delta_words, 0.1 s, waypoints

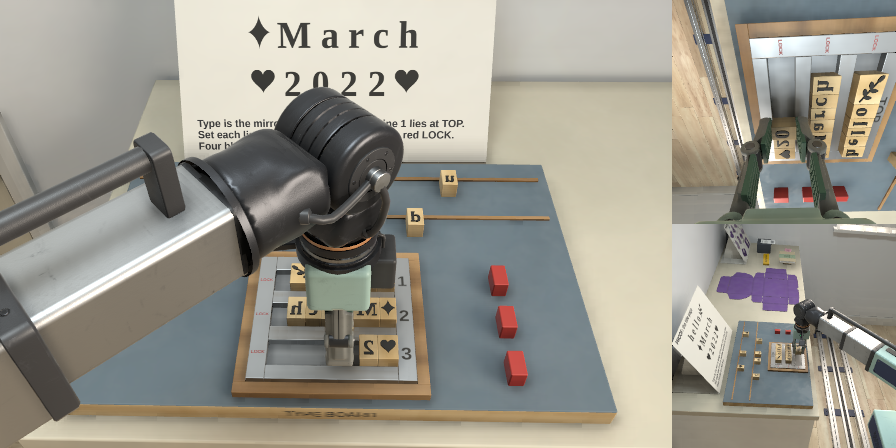R -1 515 351, 0 100 0, 2 0 100, 27. Camera 584, -1 72 70, 100 1 0

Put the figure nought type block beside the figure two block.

R right 2 down 8 tipaway 0 close 9
